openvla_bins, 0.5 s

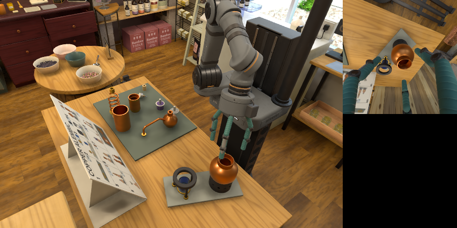R 184 114 802, -10 90 41, 99 5 14, 111. Base. Camera 1641, 1 -74 -67

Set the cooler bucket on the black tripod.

55 84 162 133 161 158 221 128 128 128
